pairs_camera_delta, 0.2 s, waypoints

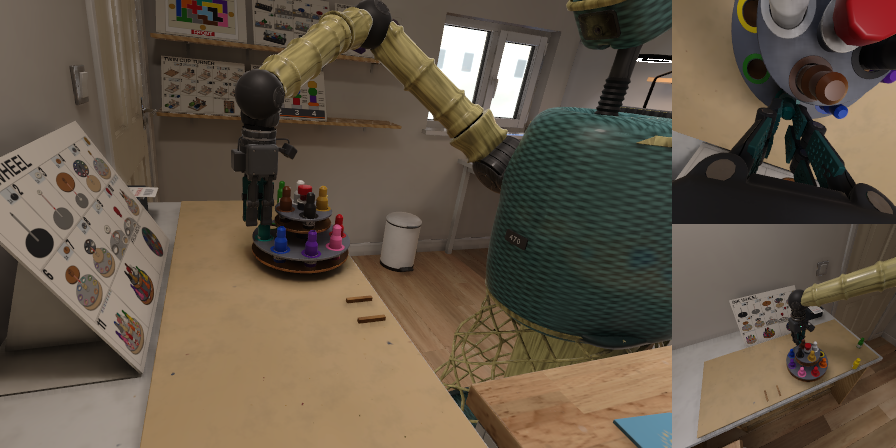R -159 -19 767, -10 92 37, 43 38 -82, 16. Camera 1282, 9 -92 -38

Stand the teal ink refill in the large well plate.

position x=+0 y=+5 z=+2 rotation rx=-0.3 ry=+0.4 rz=+0.3 grip=-7
